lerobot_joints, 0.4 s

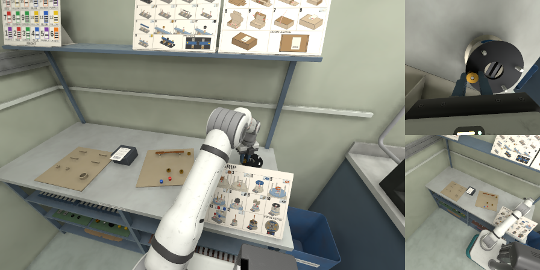R joints 109 48 76 0 56 133, -148 -615 142, 0 1 -100, -88 -48 0, 25. Torso joints 592. Base. Head -77 36. Camera -58 64 780, 18 -79 -59, -98 -22 0
{"j1.pos": 108.6, "j2.pos": 48.0, "j3.pos": 76.1, "j4.pos": -0.2, "j5.pos": 56.1, "j6.pos": 132.6, "grip.pos": 23, "t1.pos": 592.5, "forward.pos": 0.0, "left.pos": 0.0, "turn_left.pos": 0.0, "pan.pos": -77.3, "tilt.pos": 35.8}

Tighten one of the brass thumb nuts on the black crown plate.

{"j1.pos": 108.5, "j2.pos": 48.1, "j3.pos": 75.9, "j4.pos": -0.1, "j5.pos": 56.4, "j6.pos": 159.1, "grip.pos": 36, "t1.pos": 592.5, "forward.pos": -0.2, "left.pos": 0.0, "turn_left.pos": 0.0, "pan.pos": -77.3, "tilt.pos": 35.8}
